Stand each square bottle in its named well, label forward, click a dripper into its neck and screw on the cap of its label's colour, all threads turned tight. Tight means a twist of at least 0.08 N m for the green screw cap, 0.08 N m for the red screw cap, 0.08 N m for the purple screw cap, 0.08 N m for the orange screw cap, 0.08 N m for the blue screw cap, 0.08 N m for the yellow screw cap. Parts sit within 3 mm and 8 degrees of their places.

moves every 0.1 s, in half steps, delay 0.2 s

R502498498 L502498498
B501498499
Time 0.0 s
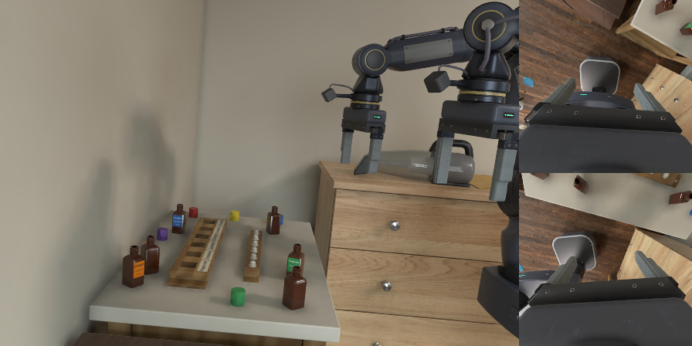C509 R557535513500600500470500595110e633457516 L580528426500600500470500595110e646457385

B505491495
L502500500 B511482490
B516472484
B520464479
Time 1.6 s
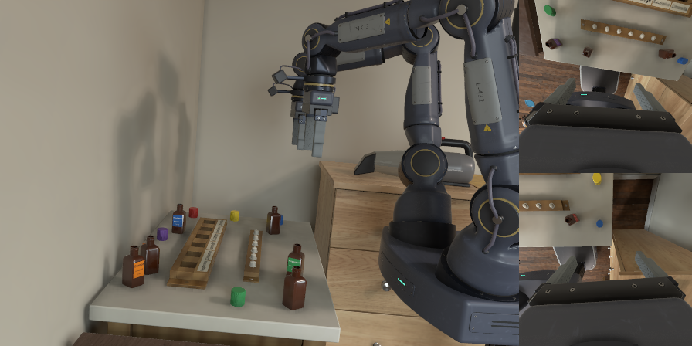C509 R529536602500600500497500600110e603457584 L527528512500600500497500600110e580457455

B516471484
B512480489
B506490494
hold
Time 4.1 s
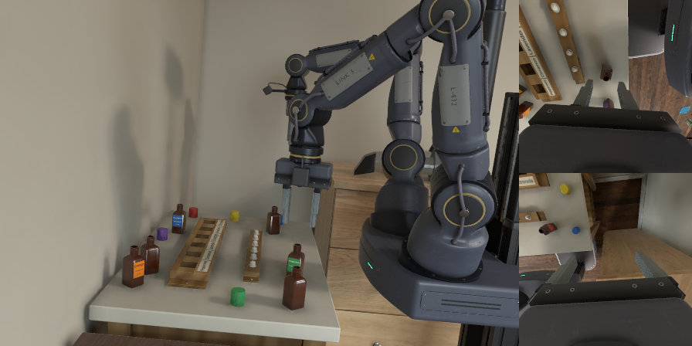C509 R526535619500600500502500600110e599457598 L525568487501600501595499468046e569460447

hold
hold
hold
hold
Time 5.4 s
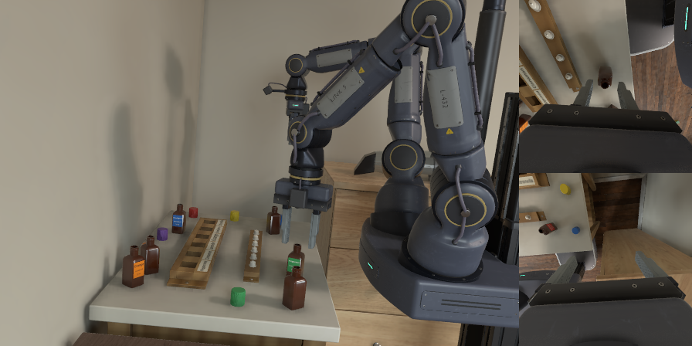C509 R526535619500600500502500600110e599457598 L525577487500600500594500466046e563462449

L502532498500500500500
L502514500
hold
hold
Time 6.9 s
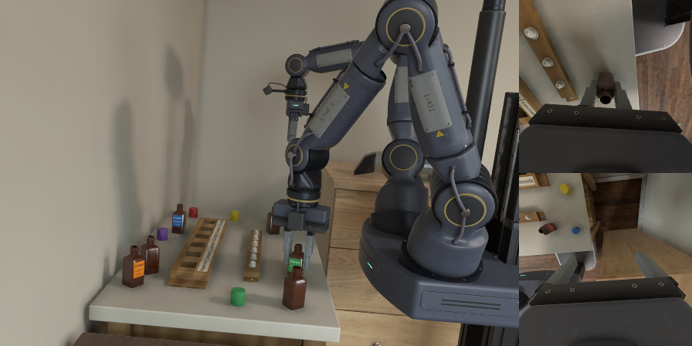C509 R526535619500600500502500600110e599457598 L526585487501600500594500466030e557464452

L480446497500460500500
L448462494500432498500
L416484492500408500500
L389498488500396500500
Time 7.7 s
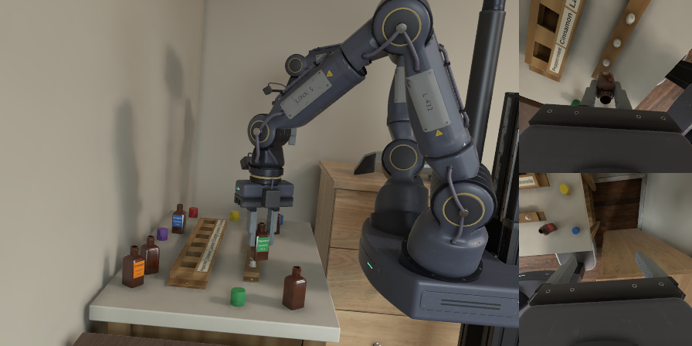C509 R526535620500600500502500600110e599457598 L498575484501600500584499555030e550468457

L393498488500396502500
L424498491500412502500
L456500495500436502500
L482510497500464502500
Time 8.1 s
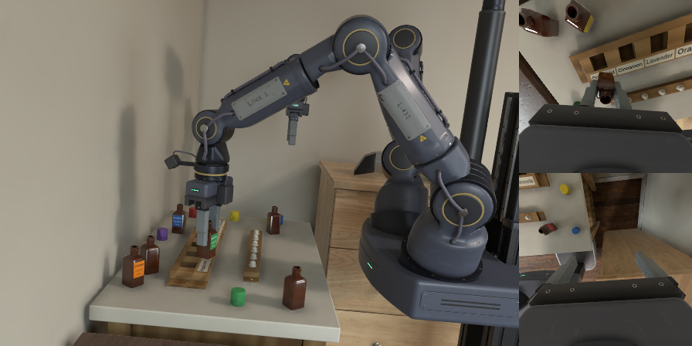C509 R526535619500600500502500600110e599457598 L474575482501600500525500597030e538476465

L496518498500486500500
L502514498
hold
hold
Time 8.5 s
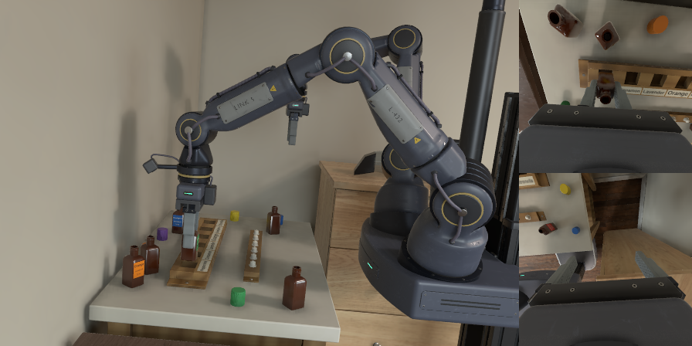C509 R526535620500600500502500600110e599457598 L470578481500600500502500600030e536479467

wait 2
L502500500
L502504500
L502508500
L502510498
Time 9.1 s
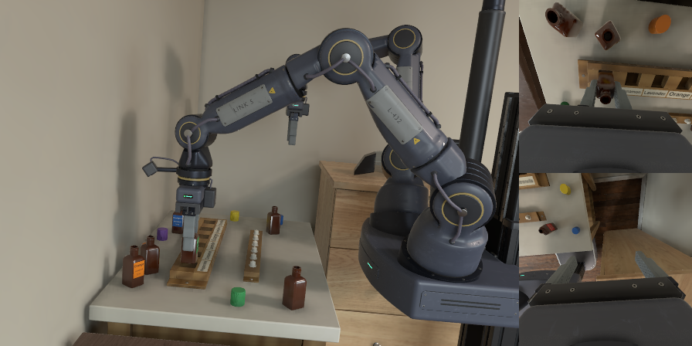C509 R526535620500600500502500600110e599457598 L470578481500600500502500600030e536479467

L502512498
L502512498
L502510500
L502508500
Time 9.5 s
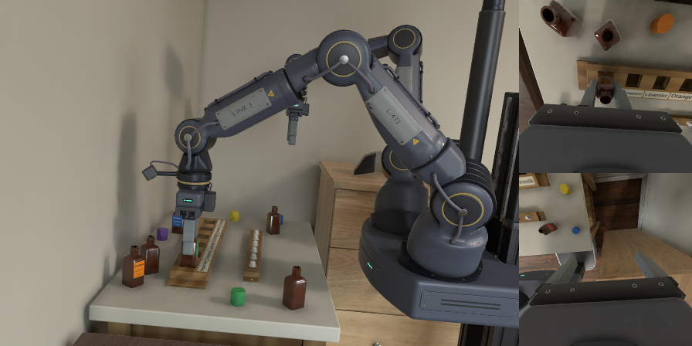C509 R526535620500600500502500600110e599457598 L470581481500600500502500600030e535480467

L502510500
L502510498
L502510498
L502508498
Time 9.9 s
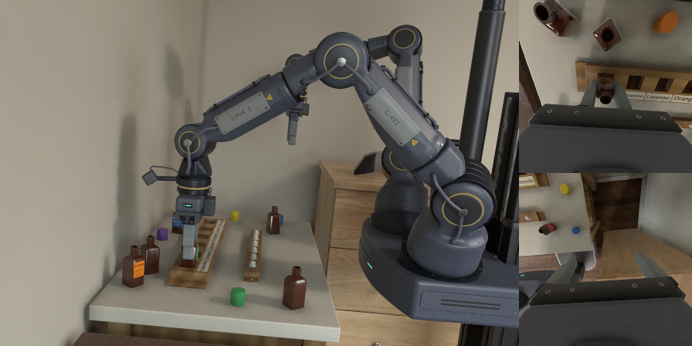C509 R526535619500600500502500600110e599457598 L470583481500600500502500600030e534481468

hold
hold
L502502500500500500512
L502500500500500500516
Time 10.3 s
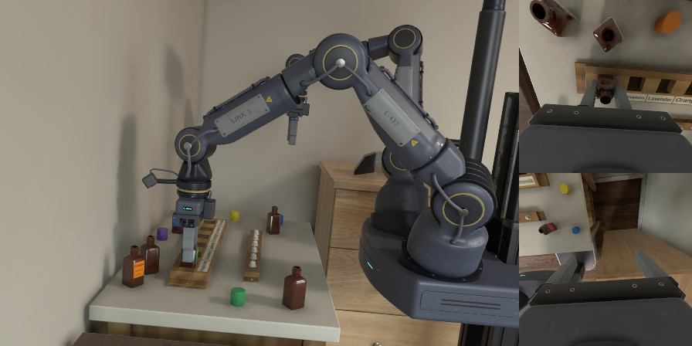C509 R526535619500600500502500600110e599457598 L470584481500600500502500600030e534481468

hold
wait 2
L502498498
hold
L502494498
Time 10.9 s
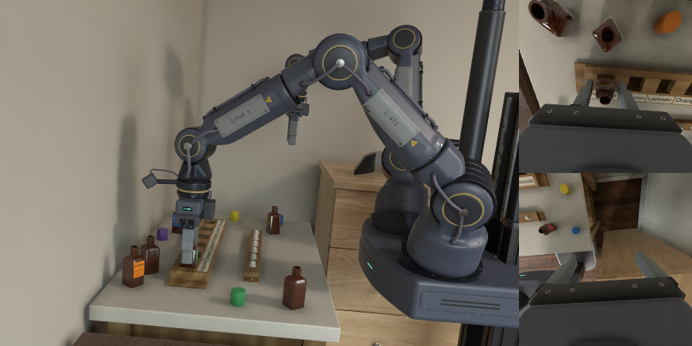C509 R526535620500600500502500600110e599457598 L470584482500600500502500600046e534481468

L502484498
L502466500
L502440500
L504422498
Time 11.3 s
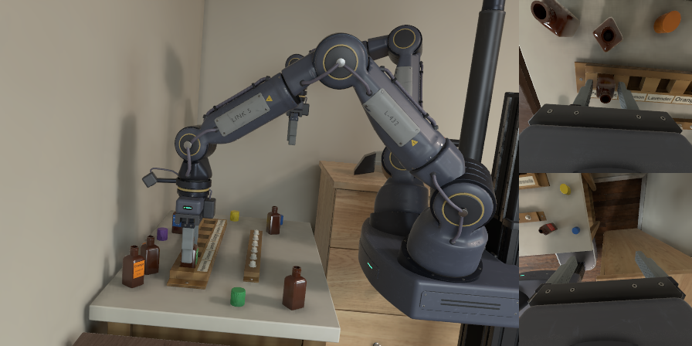C509 R526535620500600500502500600110e599457598 L470582481500600500502500600046e535480467

L515438491500496500500
L531468482500490500500
L563488466500478500500
L590496452500468500500
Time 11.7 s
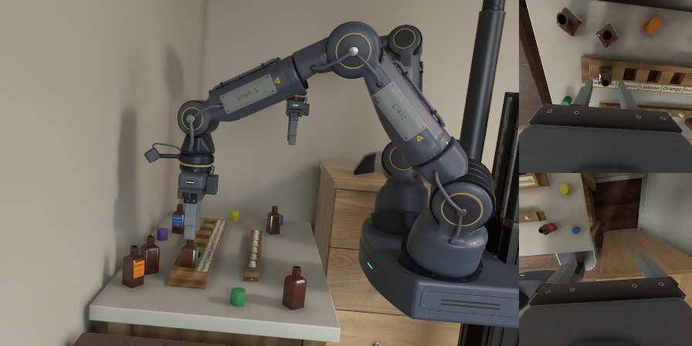C509 R526535620500600500502500600110e599457598 L472570481500600500500500600046e541474466

L612498442500458500500e578446475
L621498438500454500500
L625498435500450498500
L625500435500450498500
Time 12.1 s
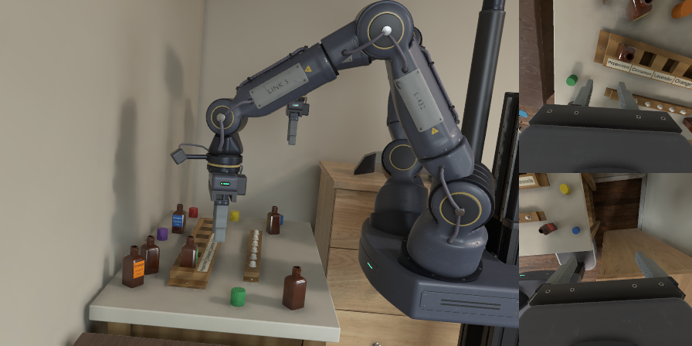C509 R526535619500600500502500600110e599457598 L491569471499600500477500597046e556463460

L612500442500458498500
L598498451500466500500
L571500463498476500500
L542502479498486498500
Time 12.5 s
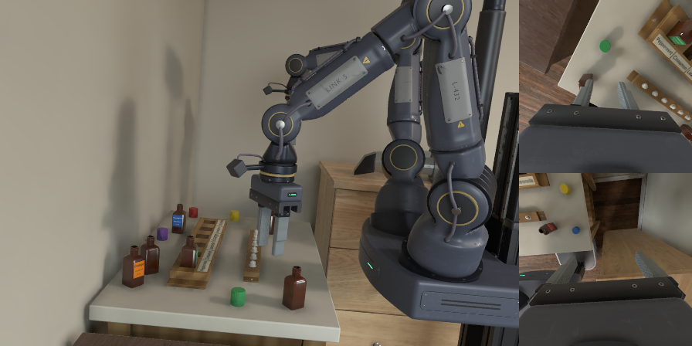C509 R526535619500600500502500600110e599457598 L515569459500600501447499585046e574457451

L517512489
L506518496
L502514498500500500500
hold
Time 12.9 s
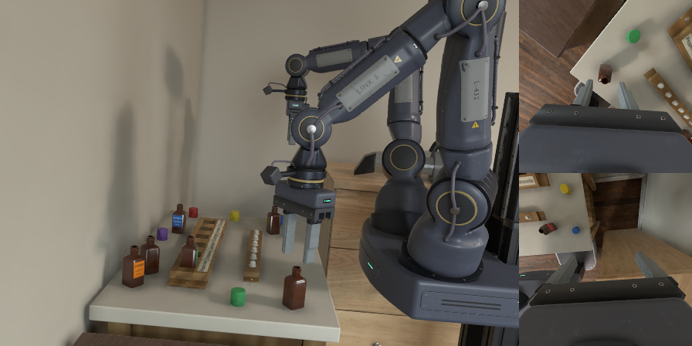C509 R526535619500600500502500600110e599457598 L522571455500600500439500579046e577457450

L502500500
hold
hold
hold
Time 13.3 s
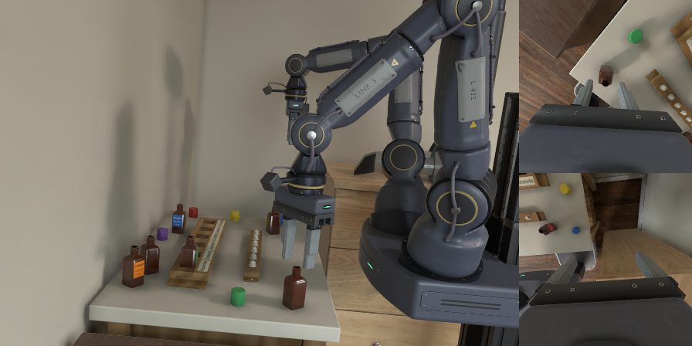C509 R526535619500600500502500600110e599457598 L522572455500600500439500579046e576457450

L502514500500502500500
L502532500500504500500
L502550500
L502556498
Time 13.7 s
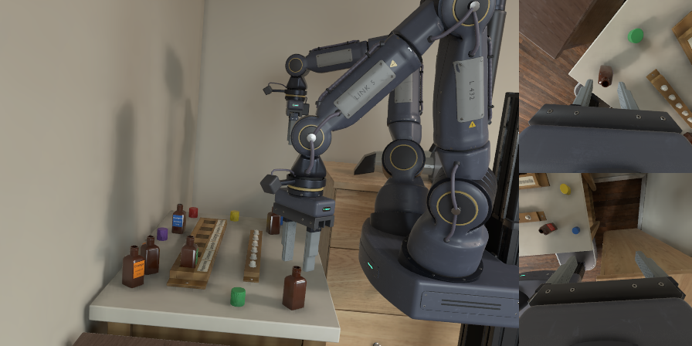C509 R526535619500600500502500600110e599457598 L522575455500600500440500580046e573457451

L502548498
L502532498
L502516500
hold
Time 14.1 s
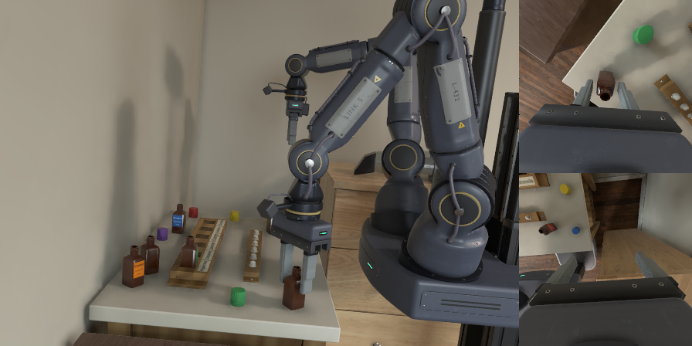C509 R526535619500600500502500600110e599457598 L522585455500600500440500580046e564460454

hold
L502498498500500500474
hold
hold
L500500500
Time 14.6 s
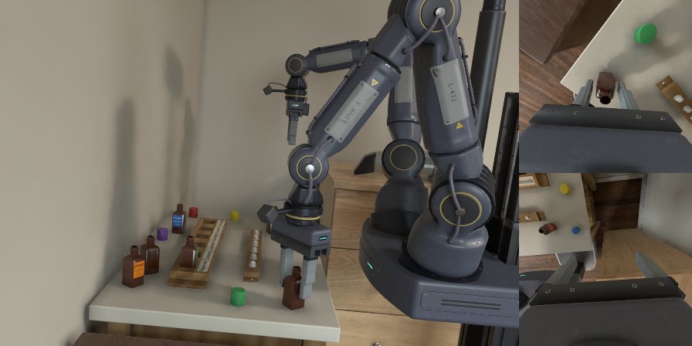C509 R526535619500600500502500600110e599457598 L522586455500600500441500580045e564460454

hold
hold
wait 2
L502484500
L500466500502502502500
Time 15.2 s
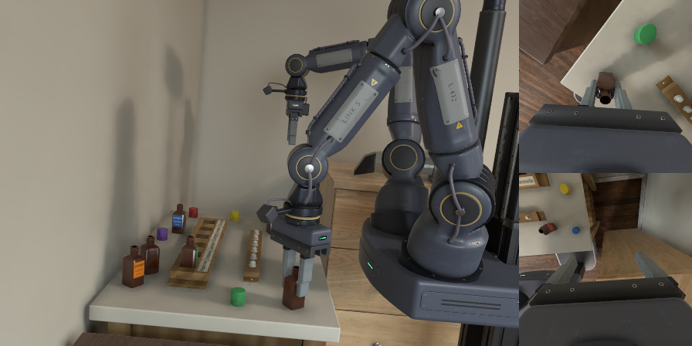C509 R526535619500600500502500600110e599457598 L522586455500600500441501580030e563460454

L496450506502514502500
L489448515500530500500
L471462536498554500500
L452482557500576500500
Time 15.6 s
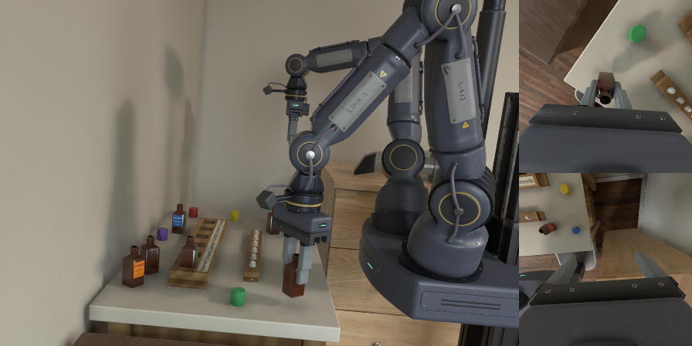C509 R526535619500600500502500600110e599457598 L521577456500600500449499586030e571458452

L434498578500588500500
L421500591500592500500
L417498596500592500500
L415498600500594500500
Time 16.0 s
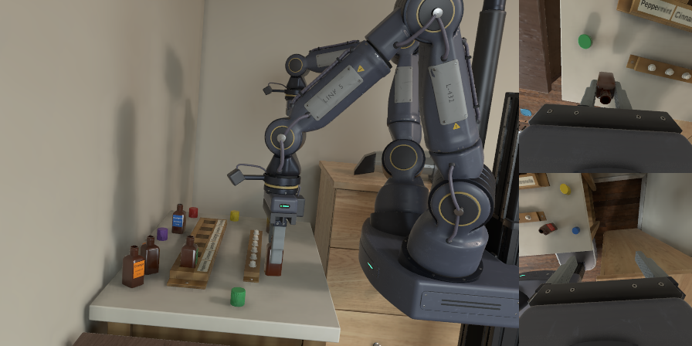C509 R526535619500600500502500600110e599457598 L508575471500600500505500600030e561461456

L415498600502592502500
L415498600502592502500
L415498598502592502500
L415498598500594500500
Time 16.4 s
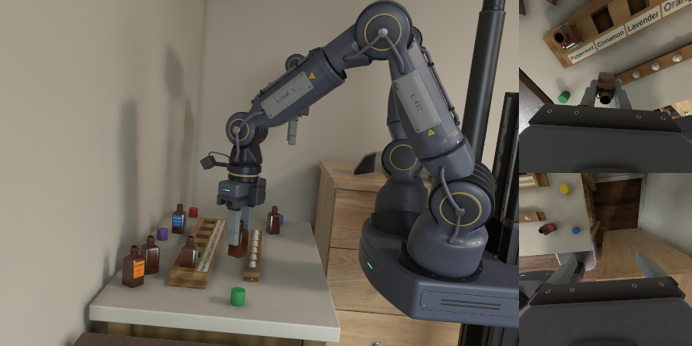C509 R526535620500600500502500600110e599457598 L490575491500600500565500576030e547469463

L426500587500590502500
L437500574500588502500
L459498547502570502500
L476500526502550502500
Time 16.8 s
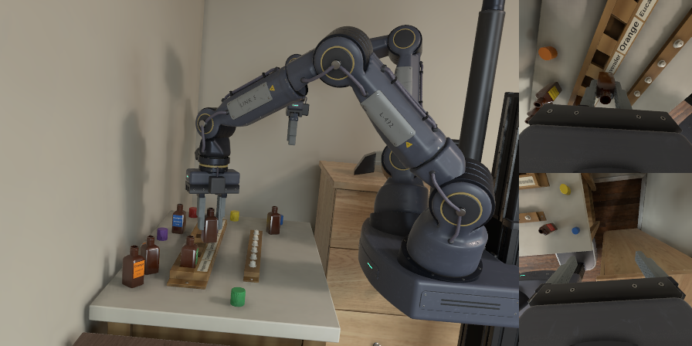C509 R526535620500600500502500600110e599457598 L474575510500600500598500521030e533482472

L489510509500526502500
L498518502
L502514498
L502504498502500500500
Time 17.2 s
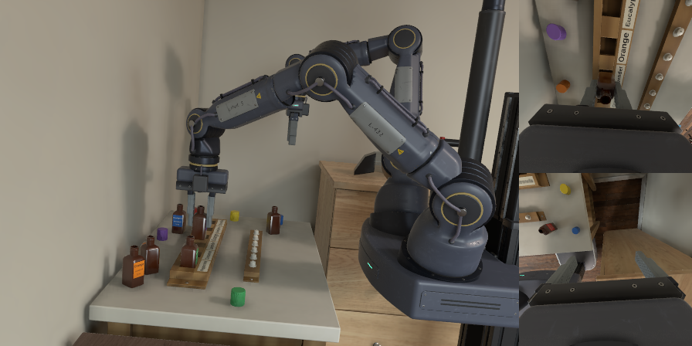C509 R526535620500600500502500600110e599457598 L471577514500600500600500497030e530486473

hold
hold
hold
hold
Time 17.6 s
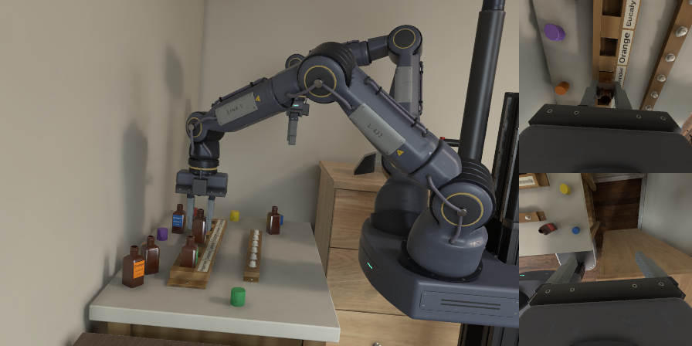C509 R526535620500600500502500600110e599457598 L471578514500600501600500497030e530486473

L502502498
L502506496
L502510496498500500500
L502510498
L502510500
L502510498
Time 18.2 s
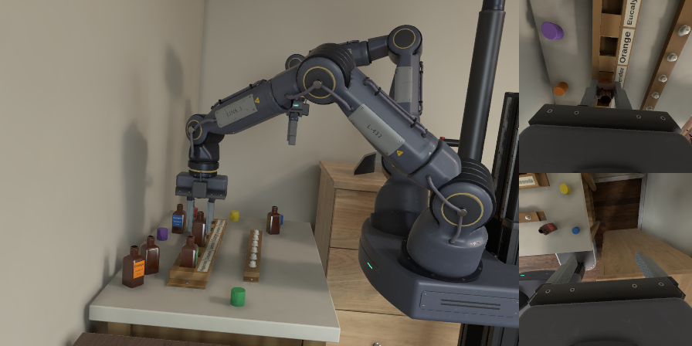C509 R526535620500600500502500600110e599457598 L471580513500600500600500497030e529487473

L502512498
L500514500
L502510500
L502510500
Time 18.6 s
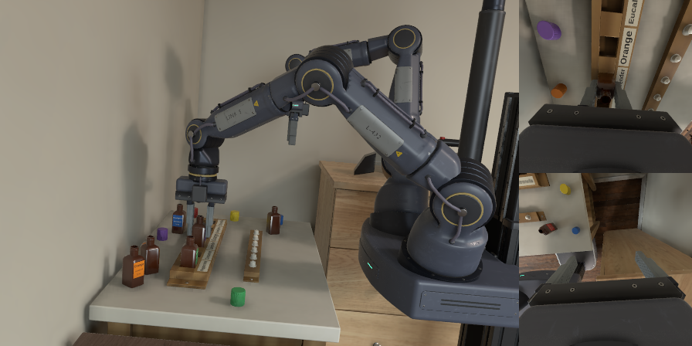C509 R526535620500600500502500600110e599457598 L471583513500600499600500497030e528488474

L502508500502500500500
L502504500
hold
hold
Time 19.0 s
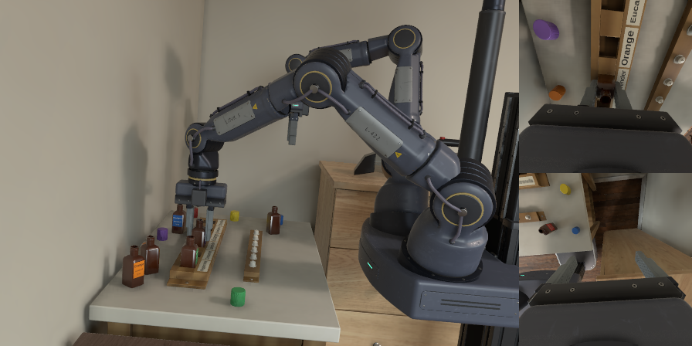C509 R526535619500600500502500600110e599457598 L471584513500600500600500498030e528489474

L502500500500500500512
L502498500500500500516
hold
hold
hold
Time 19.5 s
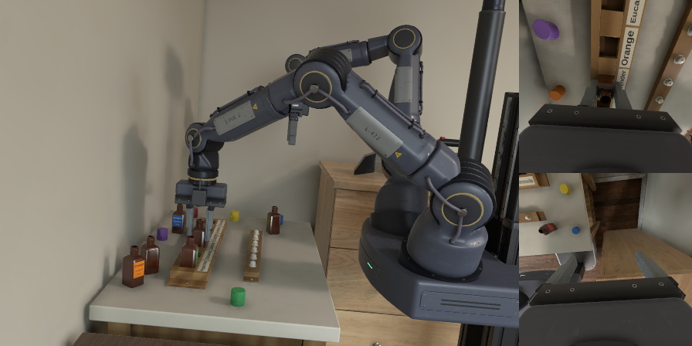C509 R526535620500600500502500600110e599457598 L471584513500600499600500498032e528489474

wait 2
L502496498
L502484498
L502466498
L500440498
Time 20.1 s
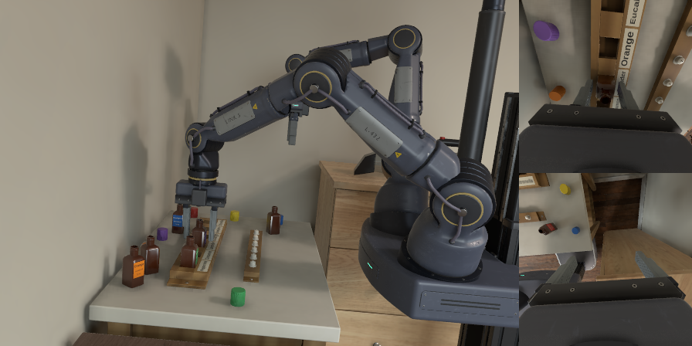C509 R526535620500600500502500600110e599457598 L471584513500600500600500498046e528488474

L500422496500498500500
L495436486500492500500
L488464469500482500500
L472488442500466500500
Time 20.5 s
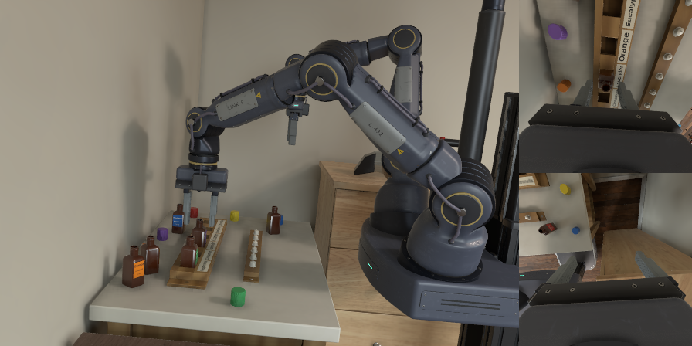C509 R526535620500600500502500600110e599457598 L471572513500600500600500499046e532484472

L460496417500450500500
L451500394500442500500
L444500382500438500500
L442500380500436500500
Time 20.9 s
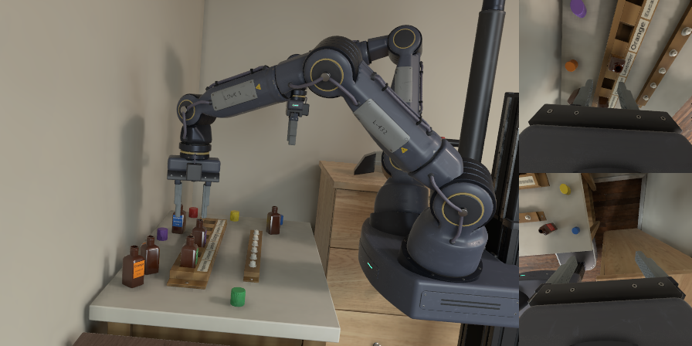C509 R526535620500600500502500600110e599457598 L464569500500600500597500525046e531485467

L444498384500436500500
L450498392500440500500
L457498407500446502500
L472500440500462502500
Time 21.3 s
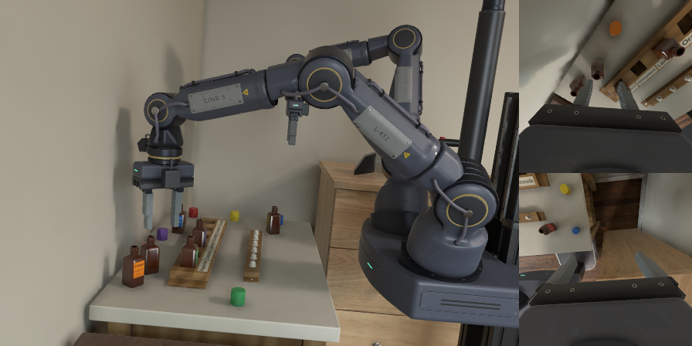C509 R526535620500600500502500600110e599457598 L452569476500600500576500565046e526492461

L484502465500478502500
L493510483500490500500
L498520494
L502516500
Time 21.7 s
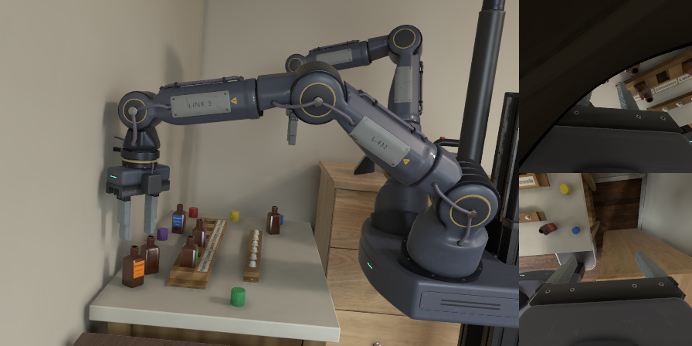C509 R526535619500600500502500600110e599457598 L446569464500600500558500582046e523497458

hold
hold
hold
hold
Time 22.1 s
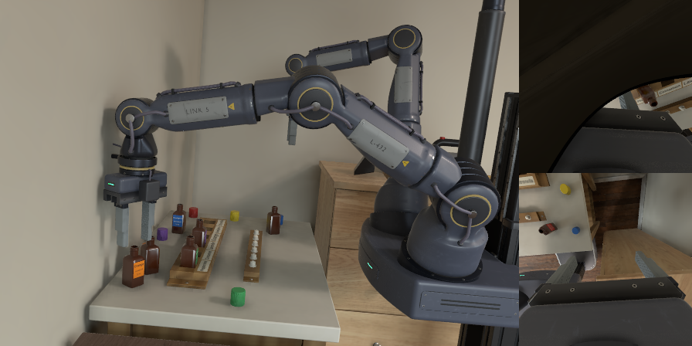C509 R526535619500600500502500600110e599457598 L446572464500600500557500582046e523498458

L500494500505502508500
L500490500511504517500
L502492498515504521500
L502500500515504519500
L500502500509504513500
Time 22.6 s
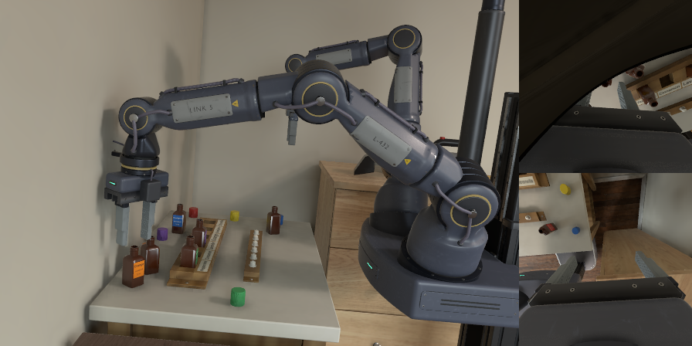C509 R526535619500600500502500600110e599457598 L446571464493600505559500581046e527492454

hold
hold
L502498500
hold
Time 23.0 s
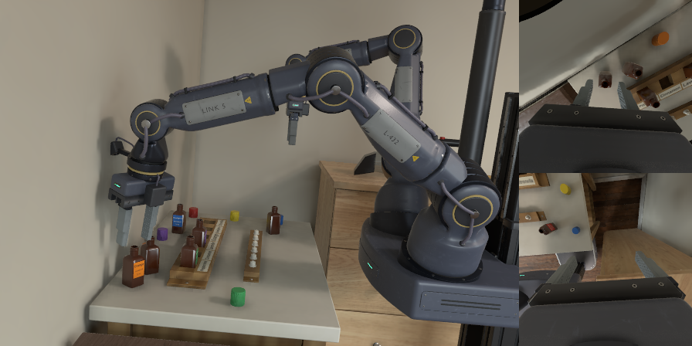C509 R526535619500600500502500600110e599457598 L446571465486598510560500580046e529490452

hold
L502516500
L502534500
L502554498
L502558498
L504552498
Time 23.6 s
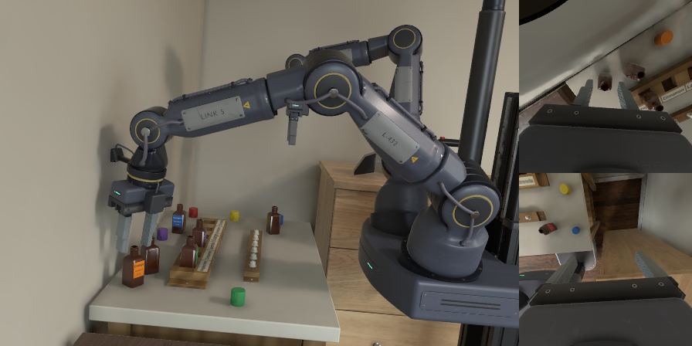C509 R526535619500600500502500600110e599457598 L446577465486598510560500580046e527492451

L502532500
L502516500
hold
hold
